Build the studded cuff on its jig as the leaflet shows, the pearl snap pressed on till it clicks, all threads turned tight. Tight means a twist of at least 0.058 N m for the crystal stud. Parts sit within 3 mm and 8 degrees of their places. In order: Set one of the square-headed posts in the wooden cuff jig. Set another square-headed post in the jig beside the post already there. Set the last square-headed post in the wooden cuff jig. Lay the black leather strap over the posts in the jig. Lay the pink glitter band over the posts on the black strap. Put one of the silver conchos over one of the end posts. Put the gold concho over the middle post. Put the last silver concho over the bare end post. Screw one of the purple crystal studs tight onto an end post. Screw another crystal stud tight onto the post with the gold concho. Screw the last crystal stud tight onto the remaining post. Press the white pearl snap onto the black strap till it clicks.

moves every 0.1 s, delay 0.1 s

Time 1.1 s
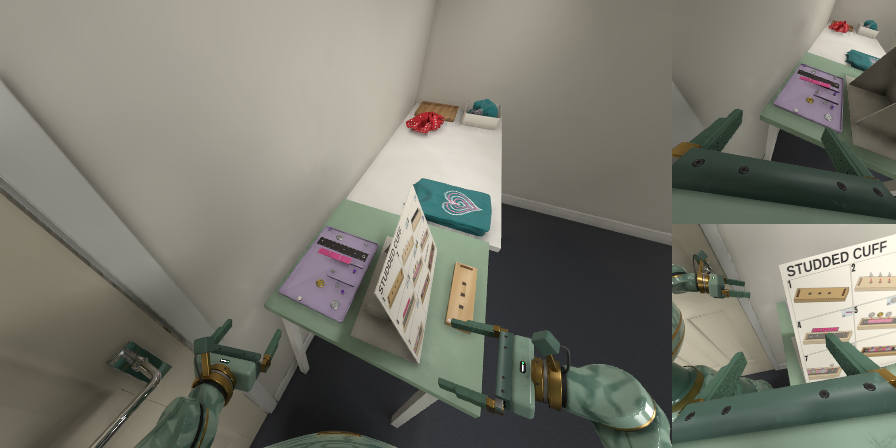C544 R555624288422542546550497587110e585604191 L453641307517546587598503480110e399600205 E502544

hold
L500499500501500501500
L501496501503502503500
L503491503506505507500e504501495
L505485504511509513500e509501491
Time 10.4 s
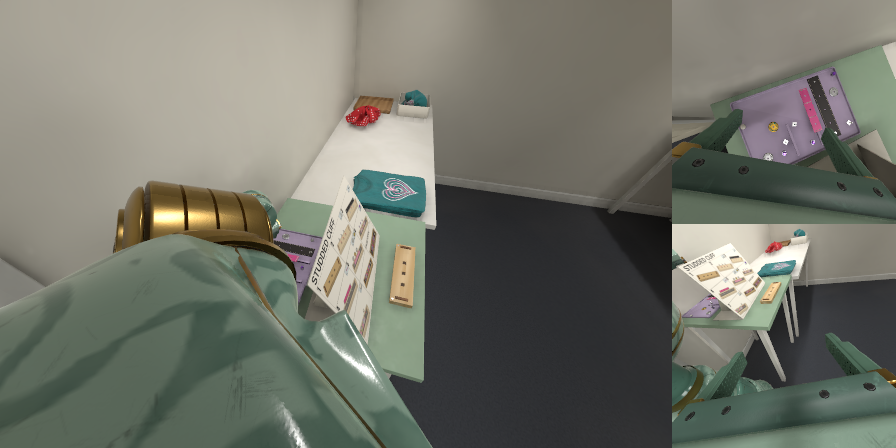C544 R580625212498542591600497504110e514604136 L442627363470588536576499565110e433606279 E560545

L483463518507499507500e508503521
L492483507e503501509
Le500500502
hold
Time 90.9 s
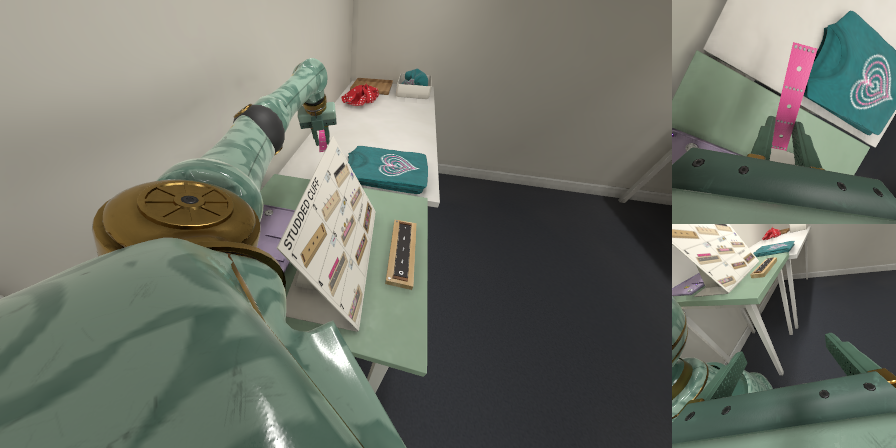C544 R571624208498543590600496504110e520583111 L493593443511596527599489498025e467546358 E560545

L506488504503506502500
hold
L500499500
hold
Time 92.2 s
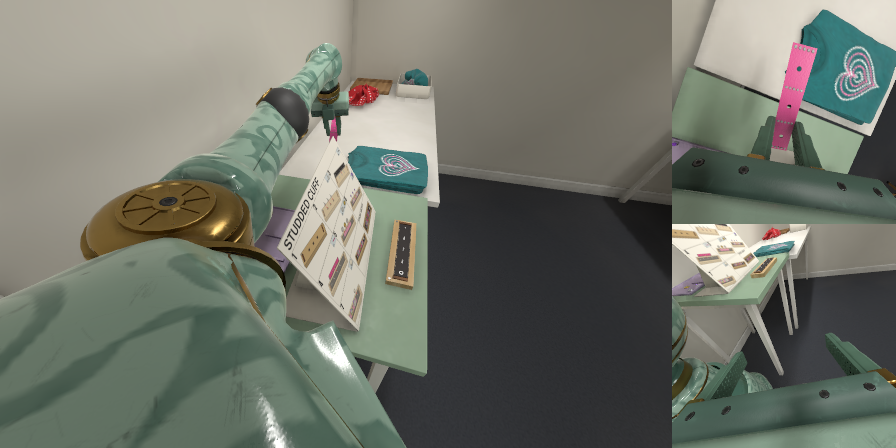C544 R571624208498543590600496504110e520583111 L503586443511595528599492488025e479539358 E560545

L563498475496504503500e532495493
L551503477496504502500e526498492
L533505482496503500500e528495491
L523503488e515499495
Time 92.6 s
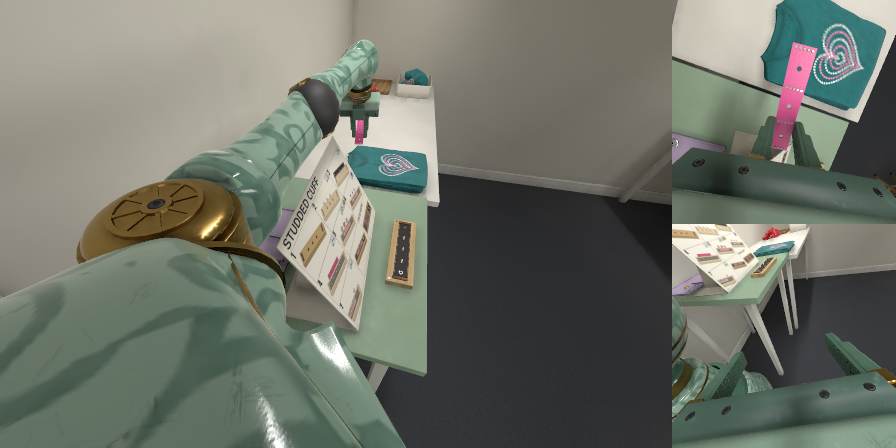C544 R571624208498543590600497504110e520583111 L524585435509597524598495483025e493536355 E560545

L520504487498502500500e495509501
L526508480498503501500e485515505
L533513471497503501500e486514504
L538519460496504501500e488512503
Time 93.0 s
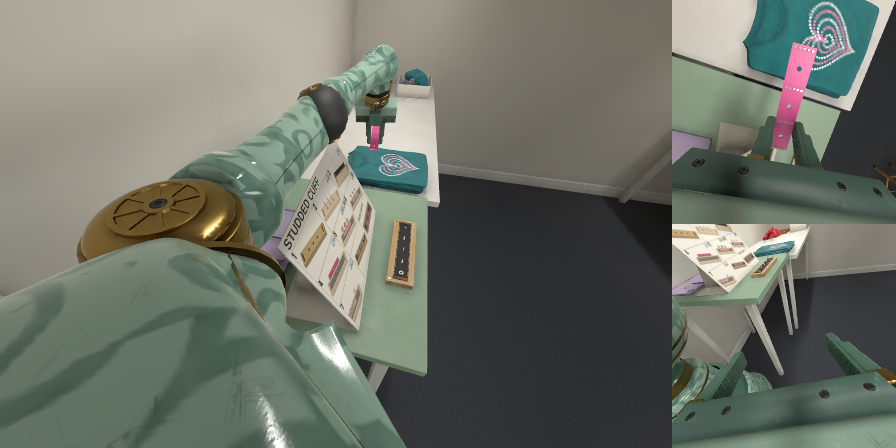C544 R571624208498543590600496504110e520583111 L535588428509597521598495480025e494539354 E560545

L537524452496505502500e490509503
L533528446495504502500e490508501
L527531443495504501500e491506502
L519533442495503502500e490504501
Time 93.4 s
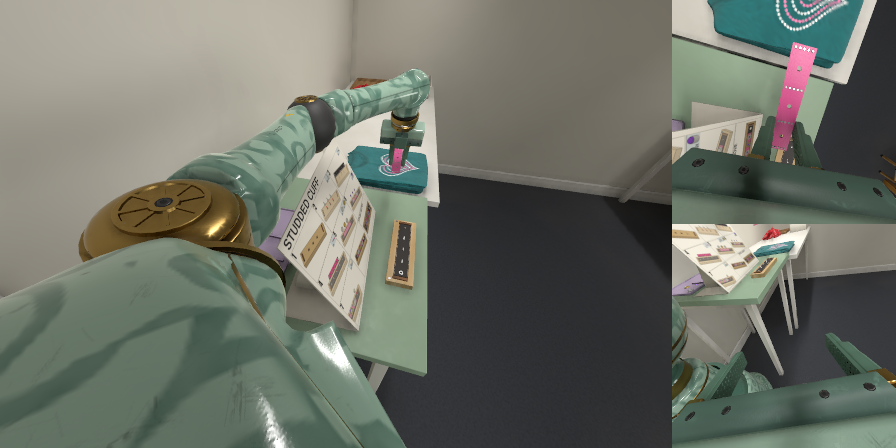C544 R571624208498543590600497504110e520583111 L550598409507599516597497475025e489543356 E560545

L512535441495502502500e491502501
L506533443496502502500e493501501
L499531446496501502500e493501501
L494528451496501501500e494501502
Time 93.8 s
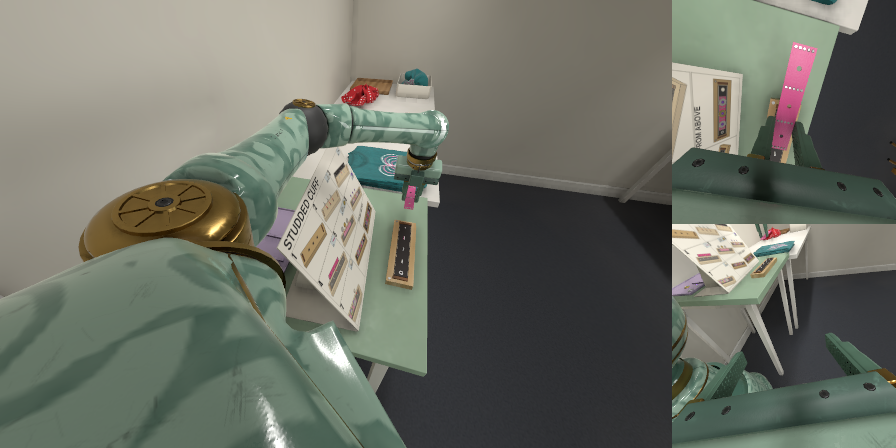C544 R571624208498543590600497504110e520583111 L556612384504599511596499471025e486544356 E560545

L492525456496500501500e494500501
L490521462e495500501
L490517468498500501500e496500501
L490513475498500501500e497501501
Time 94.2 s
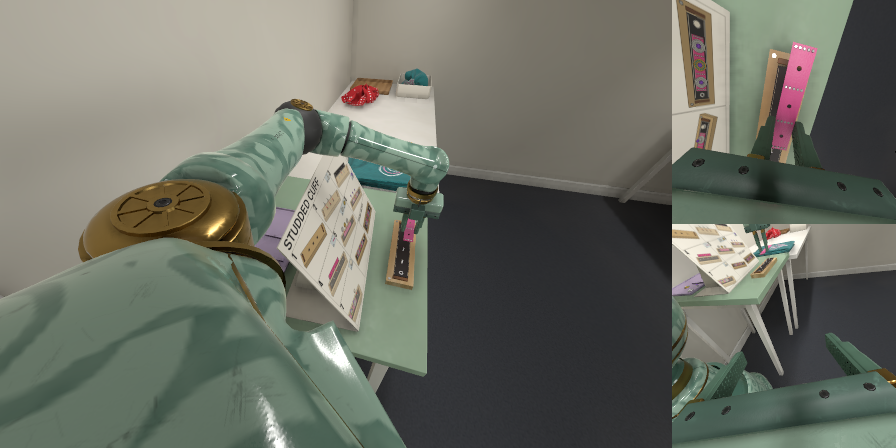C544 R571624208498543590600496504110e520583111 L553623365503600507596499471025e483544357 E560545

L492509482498499501500e498500500
L495505490
L498502495
hold
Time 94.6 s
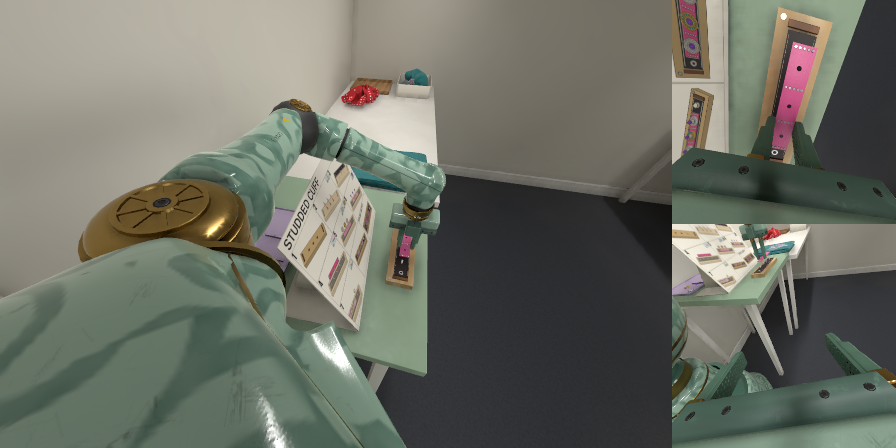C544 R571624208498543590600496504110e520583111 L550628357502600505596500472025e482544357 E560545

hold
hold
L497498493498500501500
L496499486497499501500
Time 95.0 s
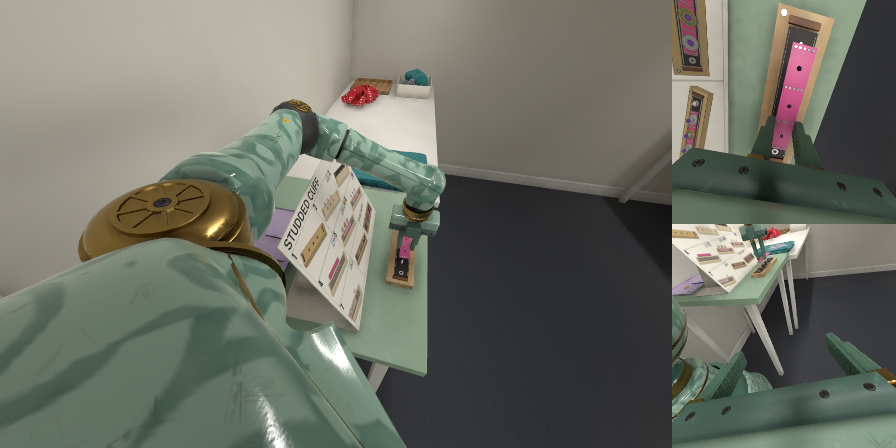C544 R571624208498543590600496504110e520583111 L549628356501600504596500472025e482545357 E560545

L496505489497499501500
L497510495
L499507499
L500502500499500500500
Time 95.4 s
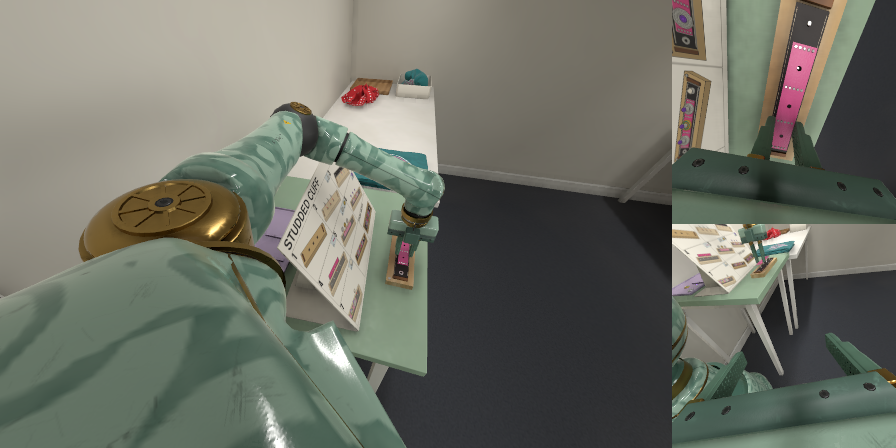C544 R571624208498543590600496504110e520583111 L548630352500600501596500473025e482545357 E560545

hold
hold
hold
L499501500502500499500
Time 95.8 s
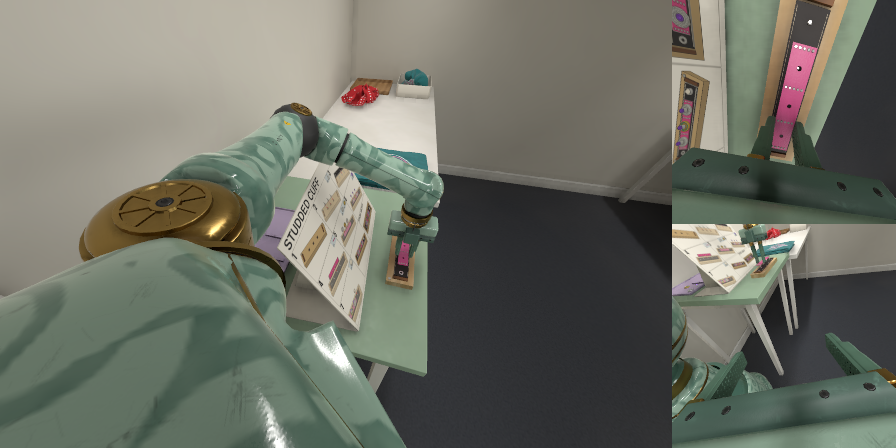C544 R571624208498543590600496504110e520583111 L548631352500600500596500473025e482546357 E560545

L499502500
L500504499
L500505500501500500500
L500505500
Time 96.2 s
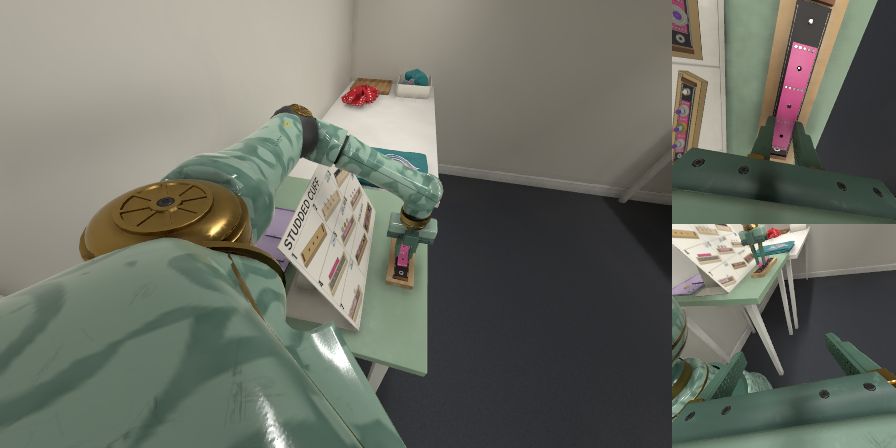C544 R571624208498543590600496504110e520583111 L548632352501600502596500473025e482546357 E560545

L500505500
L500505500
L500504500
L500504500
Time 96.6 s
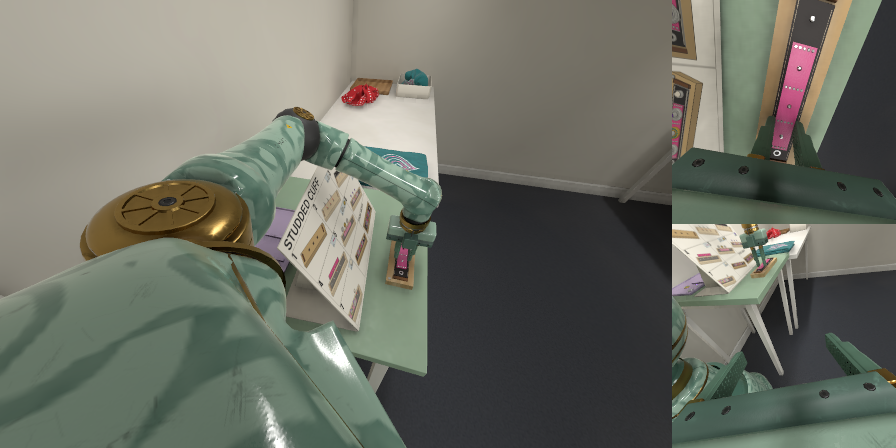C544 R571624208498543590600496504110e520583111 L548634352501600502596500473025e483547357 E560545

L500505499
hold
L500500500
hold
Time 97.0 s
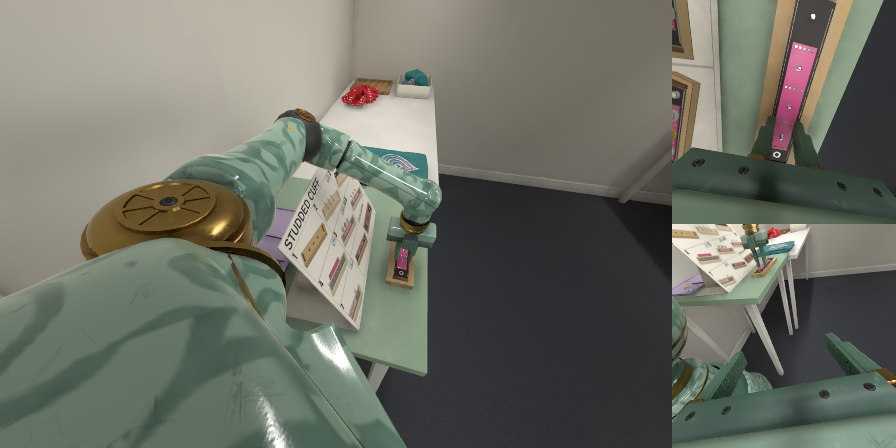C544 R571624208498543590600496504110e520583111 L548635352500600502596500472025e483548357 E560545

hold
hold
L499500500
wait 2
L500499500
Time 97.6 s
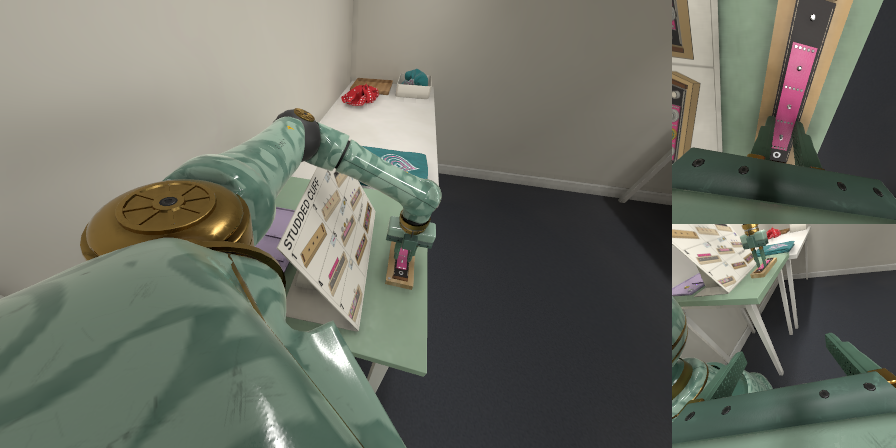C544 R571624208498543590600496504110e520583111 L548635352501600502596500473025e483548357 E560545

L500499500500500500510
L500499500500500500508
hold
hold
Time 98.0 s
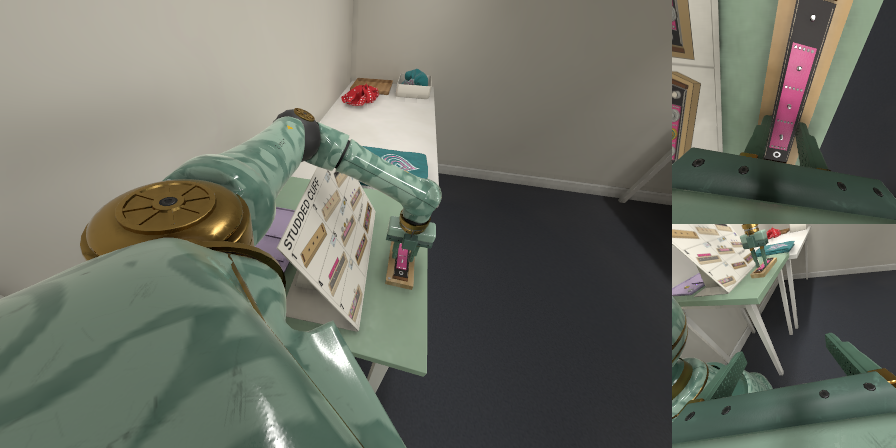C544 R571624208498543590600496504110e520583111 L548635352500600502596500473034e483548357 E560545

L500498500
L500491500
L499482500500499499504
L497479506503497499500
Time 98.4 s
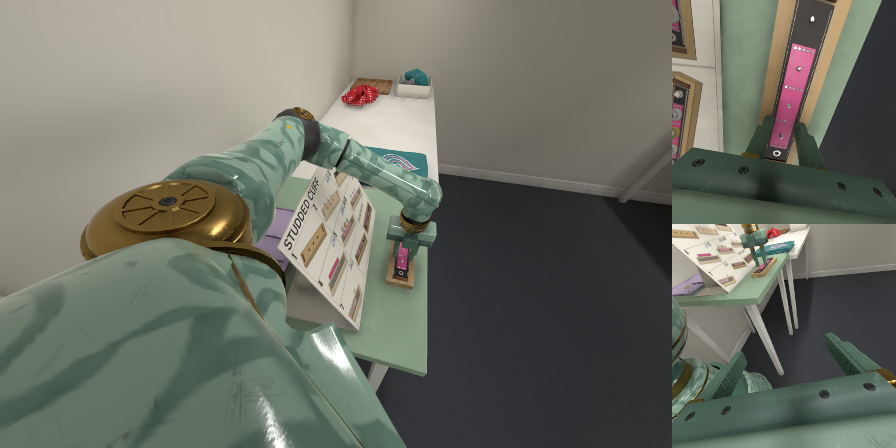C544 R571624208498543590600497504110e520583111 L548633352501600502596500473033e482547357 E560545

L496480515506495498500
L503489519508493497500
L510499518508491497500
L509503511506494498500
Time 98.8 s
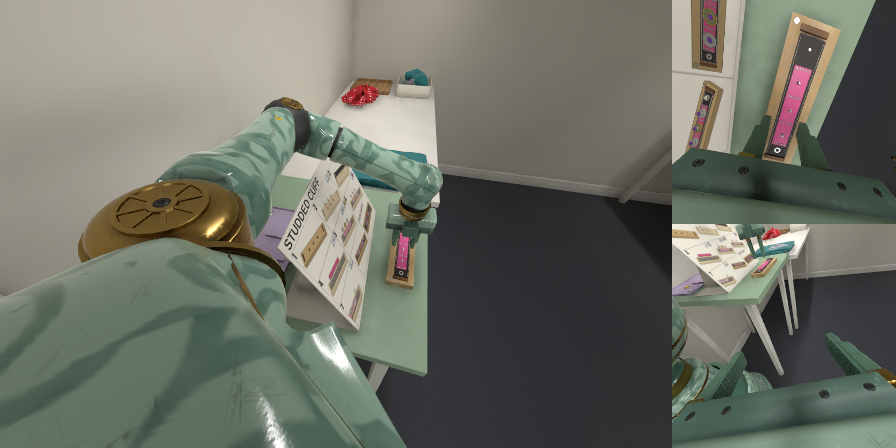C544 R571624208498543590600496504110e520583111 L548626358504599510598498480037e479544358 E560545

L503501504
hold
hold
hold
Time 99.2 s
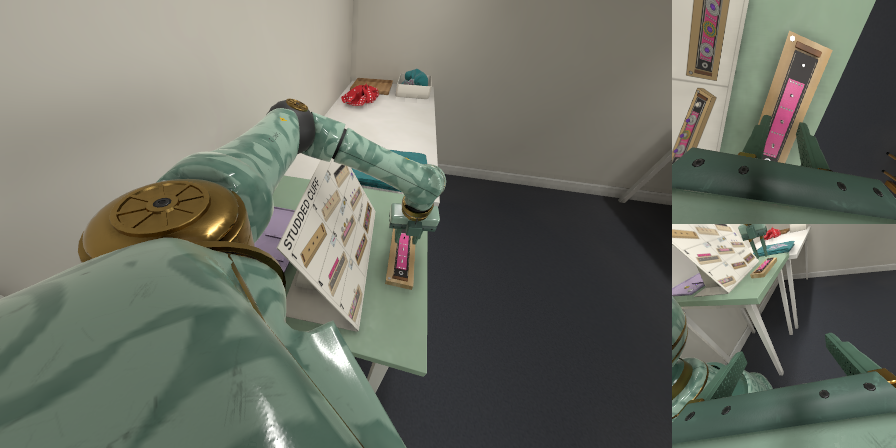C544 R571624208498543590600496504110e520583111 L550626361505599515599498485037e481544357 E560545

L501499501
L503496505501501499500
L507491510502502498500
L510485516503503497500e498502500
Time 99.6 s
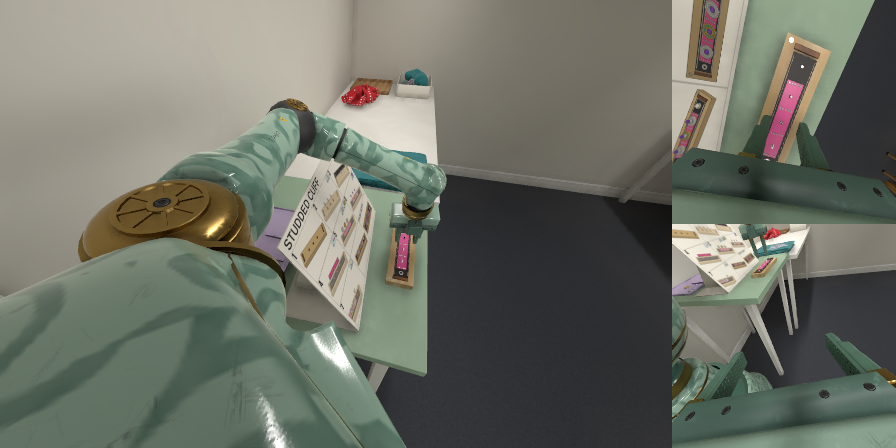C544 R571624208498543590600496504110e520583111 L551626361505599516599497484037e481544357 E560545

L511480522504503497500e496505500
L510476528505503497500e495506500
L510472534506504496500e494505500
L506467540507504496500e493505500
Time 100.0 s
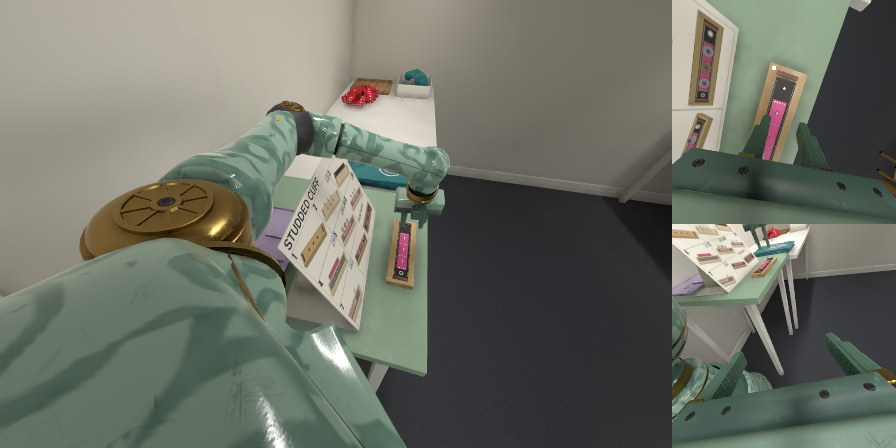C544 R571624208498543590600496504110e520583111 L556618370511597520598494479037e480546357 E560545

L500464545507503496500e491505500
L493462550508502497500e490505500
L485461552508502498500e489506500
L476461553507501499500e488505500
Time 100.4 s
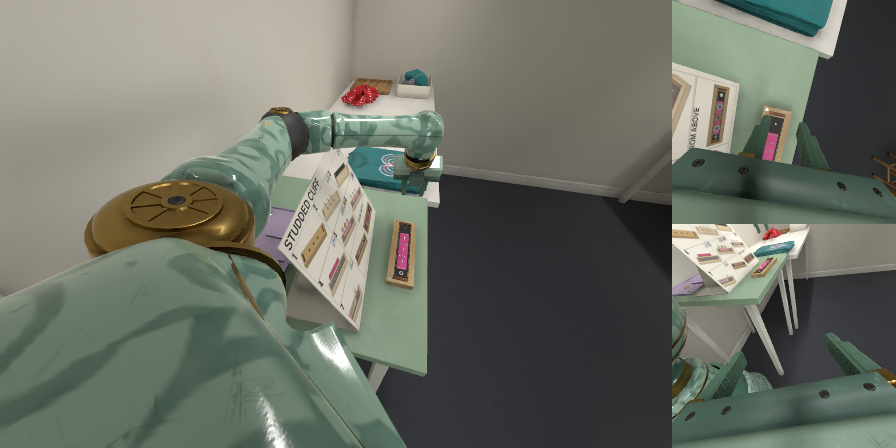C544 R571624208498543590600496504110e520583111 L556603390517594529596491474037e476548358 E560545

L466463553506500500500e487504500
L458466550505499501500e487504500
L451469547504498502500e488504500
L447474542503498503500e487503499
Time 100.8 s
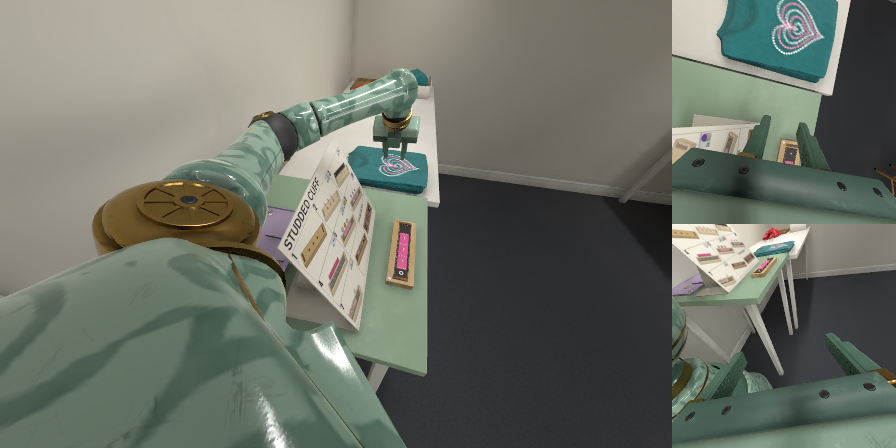C544 R571624208498543590600496504110e520583111 L543587412518591536596493472037e471550358 E560545

L444479536502499503500e486502499
L443483530501499503500e486502499
L446487523500499503500e488502499
L450491517499499503500e489501499
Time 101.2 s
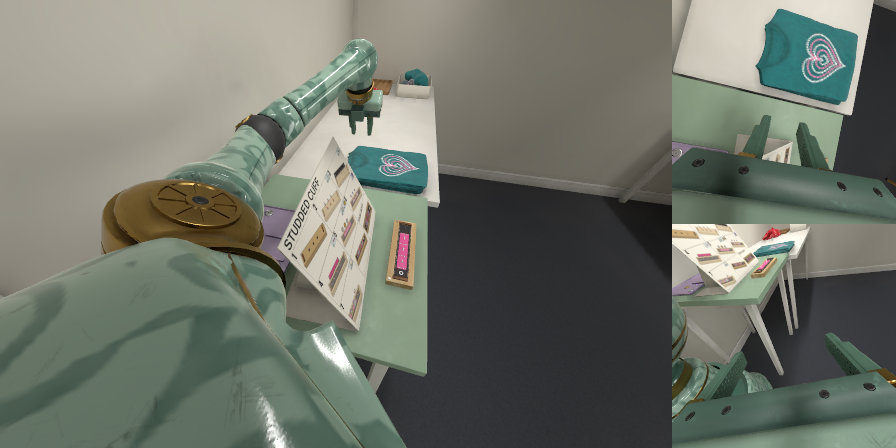C544 R571624208498543590600496504110e520583111 L519578429514591538596497473037e465551357 E560545

L455494513498499503500e491499499
L462496509498500502500e493500499
L469497506498500501500e494501499
L477499503499500501500e495501500
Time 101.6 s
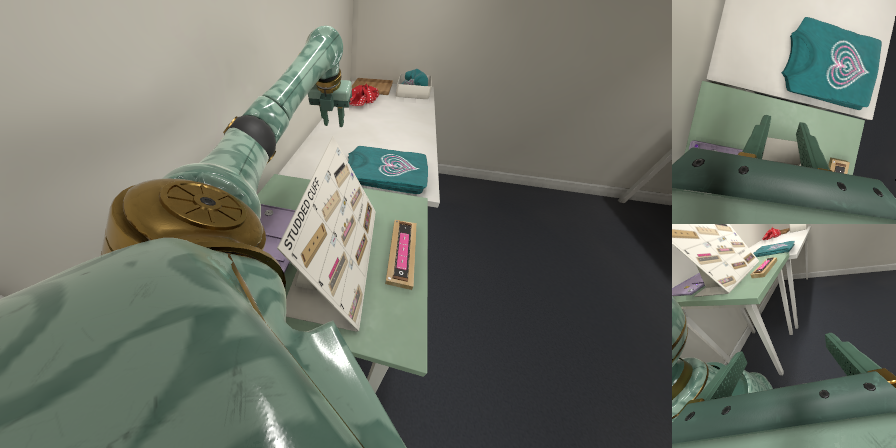C544 R571624208498543590600496504110e520583111 L500575435511593536596499474037e461551357 E560545

L486499501499500501500
L494499500
hold
L500500500
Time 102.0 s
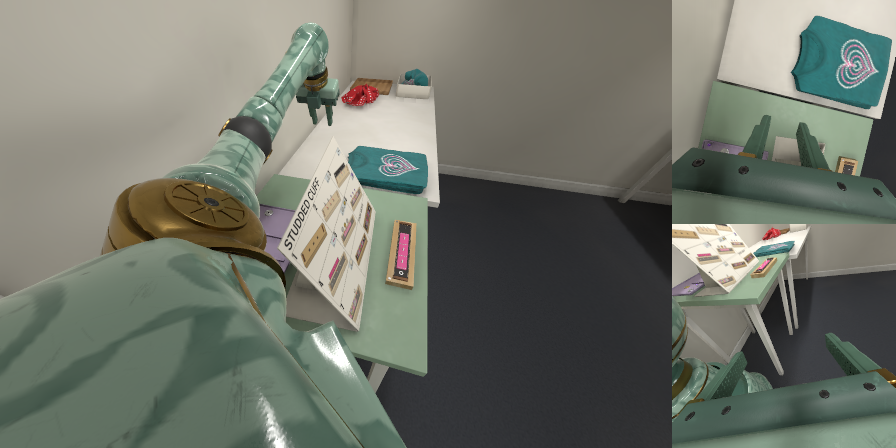C544 R571624208498543590600496504110e520583111 L493575436510594534596499474037e459551357 E560545

hold
hold
L497504500
L491512501500498500500
L487518501500497500500
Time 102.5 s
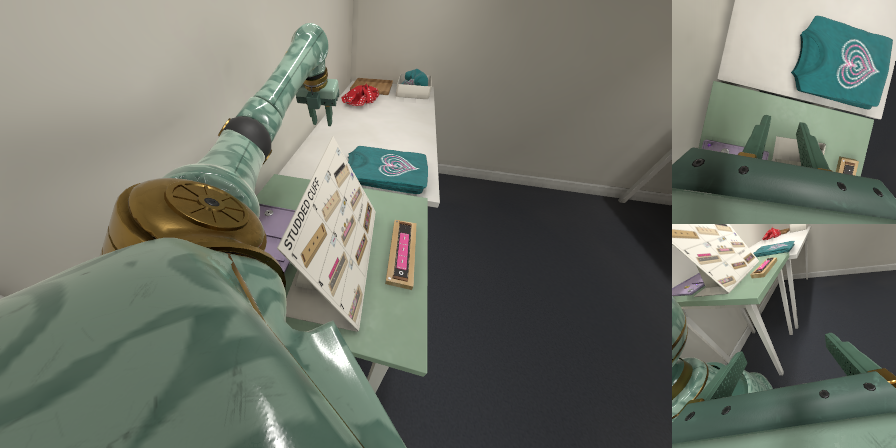C544 R571624208498543590600496504110e520583111 L492576436510594534596500474037e459551357 E560545

L485520501500497500500
L485519501
L486519501500498500500
L485519501500497500500
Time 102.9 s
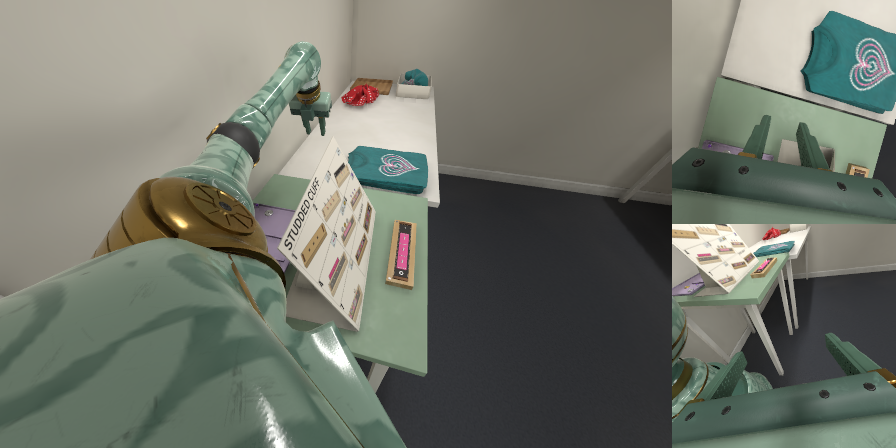C544 R571624208498543590600496504110e520583111 L486584437508594534597500478037e453553355 E560545

L485521500500497500500
L481526498500496500500
L474533496501494500500
L468539491501493500500e475518486
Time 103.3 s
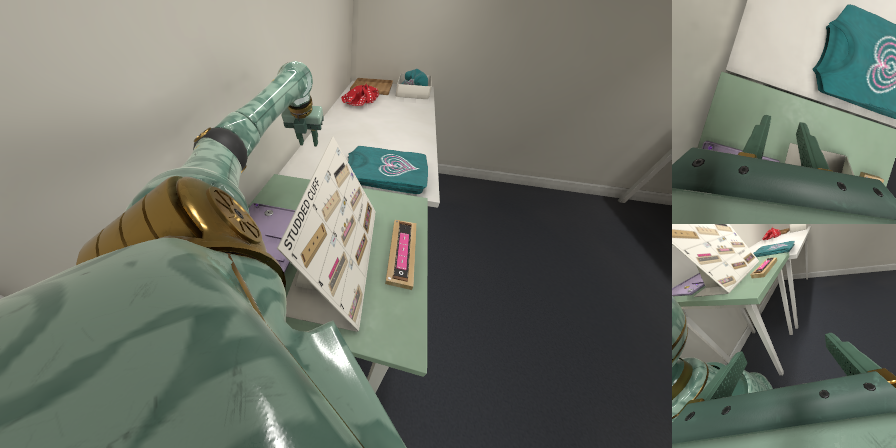C544 R571624208498543590600497504110e520583111 L479594437506594535598500483037e446555353 E560545

L463542486500492500500e477529481
L460543479500491500500e474534475
L459540472501490501500
L460535463501489501500
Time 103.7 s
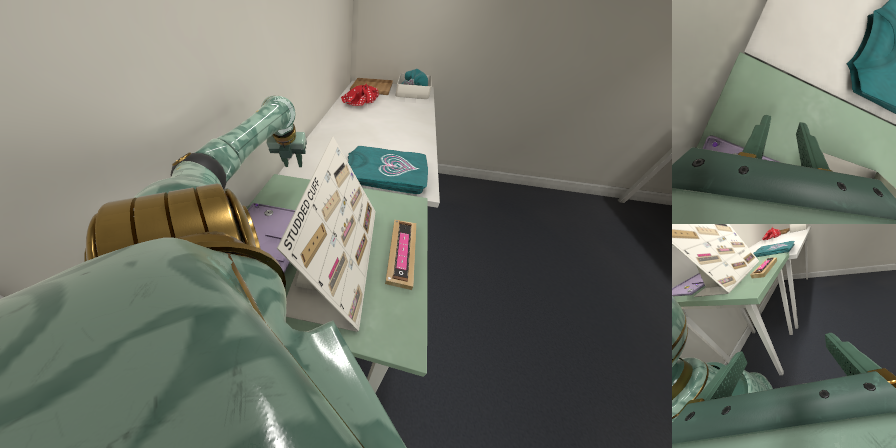C544 R571624208498543590600497504110e520583111 L464612432503593536600499494037e435565345 E560545

L462531456500489501500
L467527455500490500500
L476524459501491500500
L485523468501493501500
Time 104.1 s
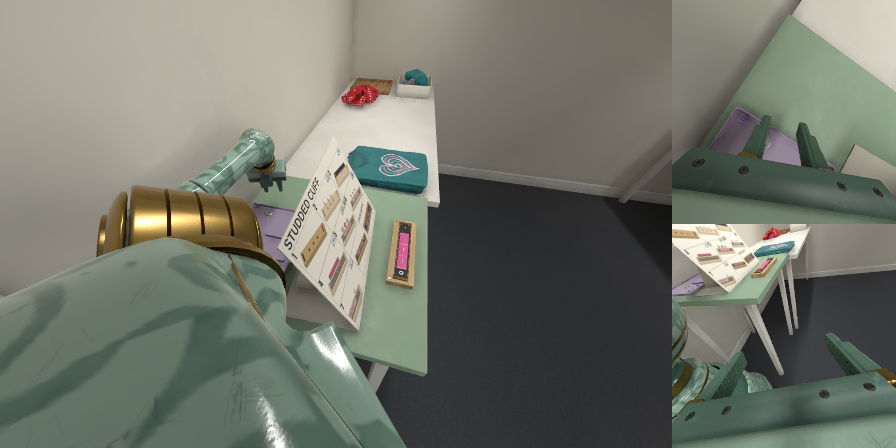C544 R571624208498543590600496504110e520583111 L448625415497593538600500510037e422579327 E560545

L494523483500496501500
L499519494
hold
L501502499
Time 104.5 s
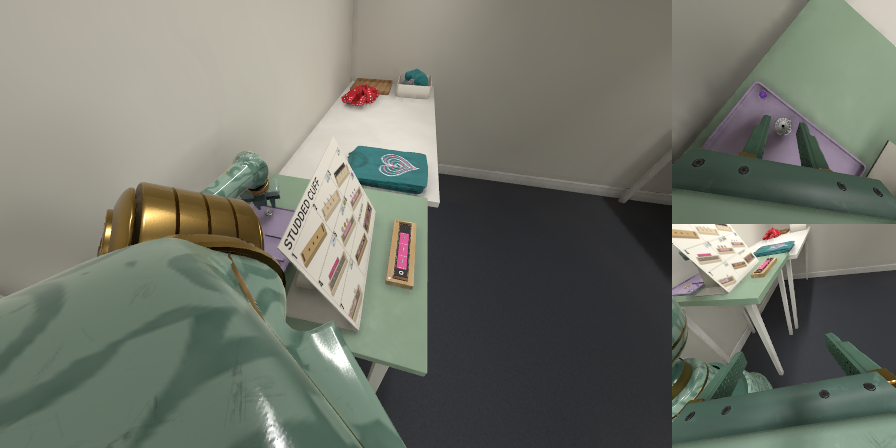C544 R571624208498543590600496504110e520583111 L443634406493592539599500517037e418584318 E560545

hold
hold
L500501500500502499500
L501503500500506499500
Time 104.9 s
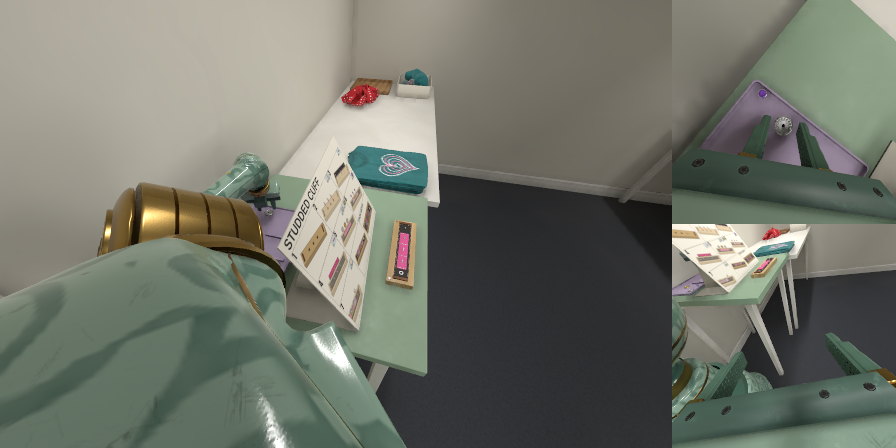C544 R571624208498543590600496504110e520583111 L443635406493592538599500517037e419584318 E560545

L501504500499510500500
L501504500499511500500e500501498
L501504500500508500500
L501505500
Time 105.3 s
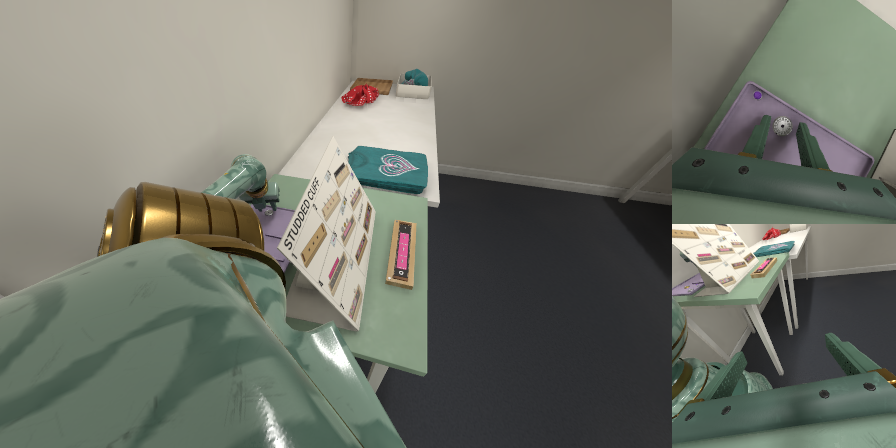C544 R571624208498543590600496504110e520583111 L444636406499593538600500504037e418584318 E560545

L500505500
L500504500
L500504499
L500504499
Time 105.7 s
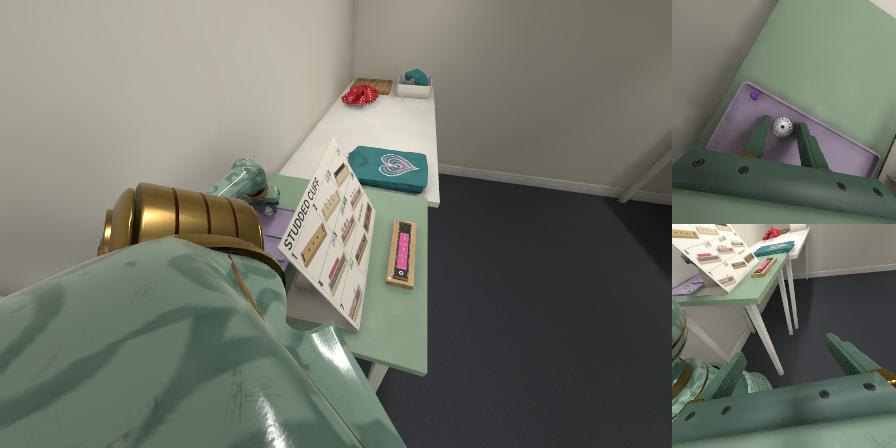C544 R571624208498543590600496504110e520583111 L444638406500592538600500501037e419585317 E560545

L500505500
L500505500
L500500500
hold
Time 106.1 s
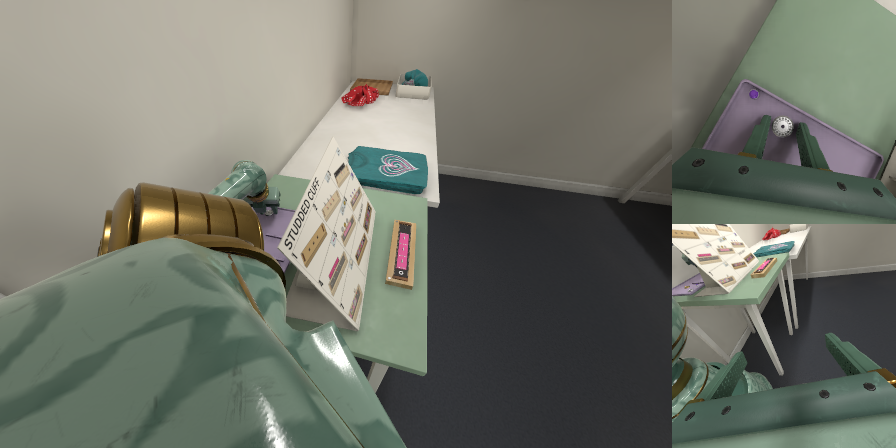C544 R571624208498542591600496504110e520583111 L444639406500592539600500501037e419585318 E560545

hold
hold
hold
hold
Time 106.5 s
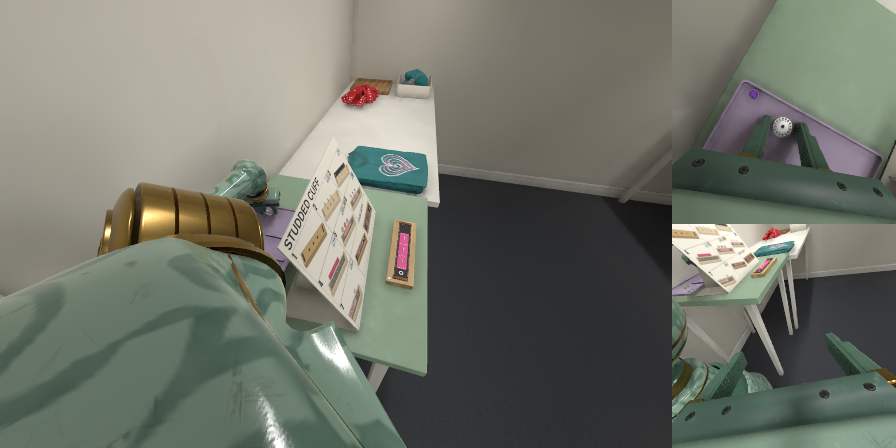C544 R571624208498543590600496504110e520583111 L444639406500592538600500501037e419585317 E560545

L500500500500500500489
hold
hold
L500500500500500500496
hold
hold
L500501500
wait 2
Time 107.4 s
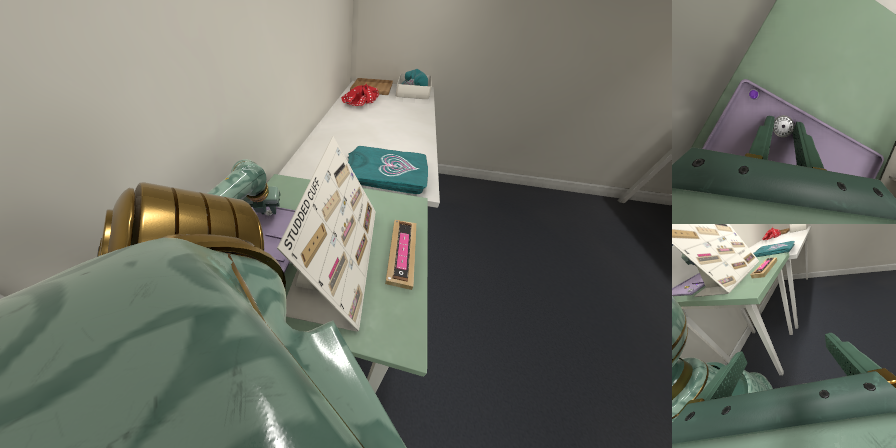C544 R571624208498543590600496504110e520583111 L444639406499592538600500501028e419585317 E560545

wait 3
L501486501
L503471504
L511460514500501499500
L519456524
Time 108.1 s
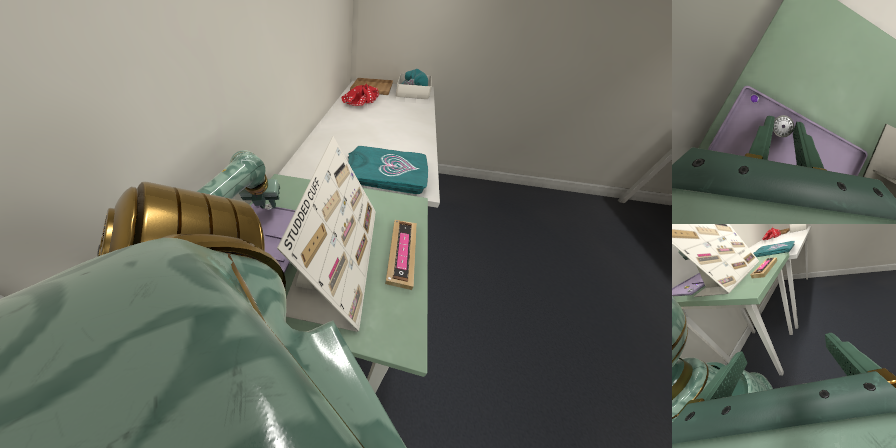C544 R571624208498543590600496504110e520583111 L445631407500592538600500501028e418583318 E560545

L526454531499502501500
L529454533500504501500
L530453532500505501500
L531453530500505501500
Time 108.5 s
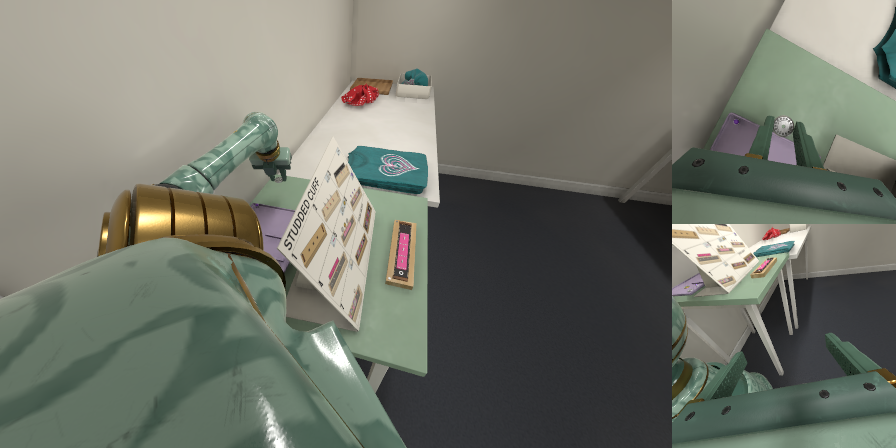C544 R571624208498543590600496504110e520583111 L457611421501593538600500497028e423571333 E560545

L532453527500506501500
L534452525500507501500
L535451521500508501500
L536450516500508501500
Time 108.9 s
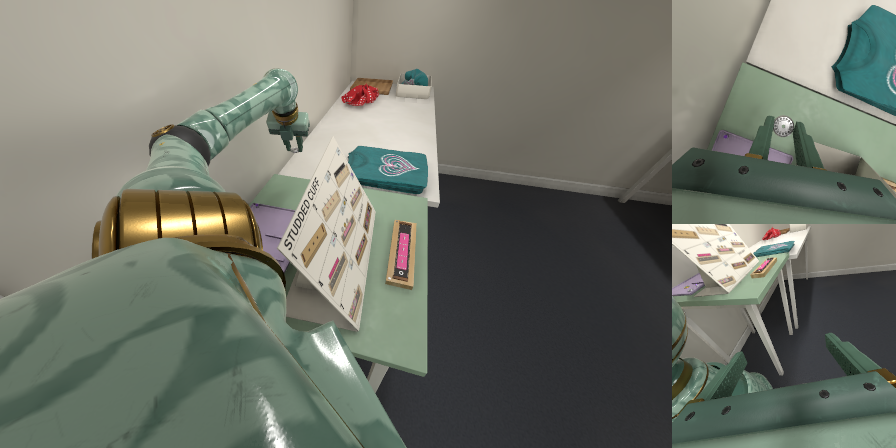C544 R571624208498543590600496504110e520583111 L471591432502593537599503488028e432551348 E560545

L538450508500509501500
L540453497499510502500
L541460483498511501500
L541468470498512500500
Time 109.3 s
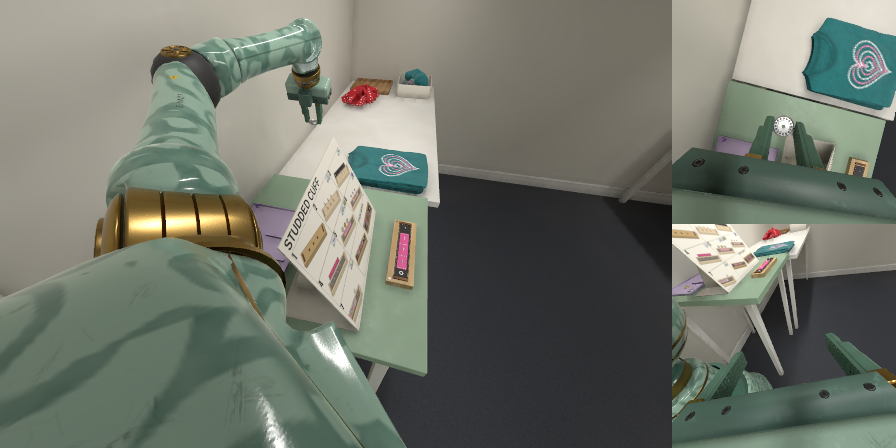C544 R571624208498543590600496504110e520583111 L488570434505593536596505474028e444525353 E560545

L538481457498511500500
L535494448498509500500
L532507446498507499500
L531516445498506498500
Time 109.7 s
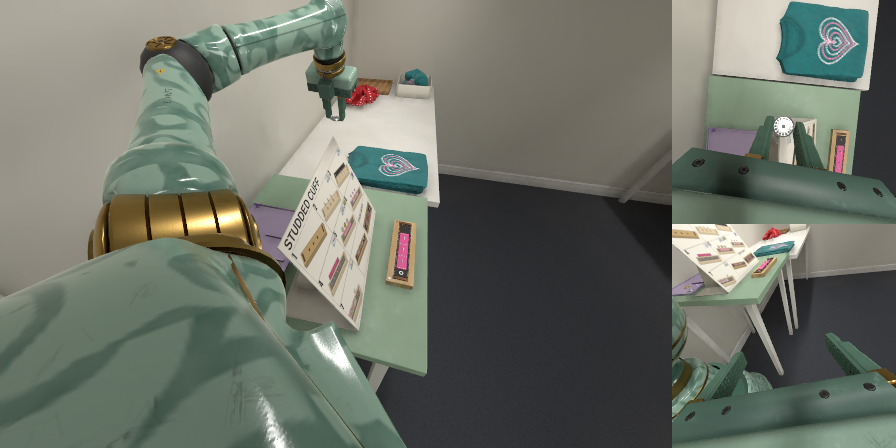C544 R571624208498543590600496504110e520583111 L504563415510594534592505460028e443522352 E560545

L530524448498506498500
L530530450498505498500
L531535454498504497500
L533539458498504497500e510492503
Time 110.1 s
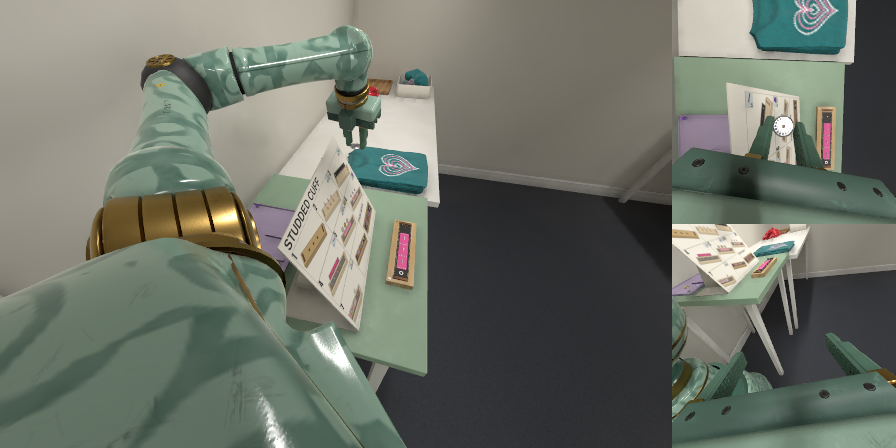C544 R571624208498543590600496504110e520583111 L517574393514594531589502454028e440528352 E560545

L534542462498504496500e520486505
L535544467498504496500e529483506
L536547472499504496500e538484507
L537549477500504497500e547493508
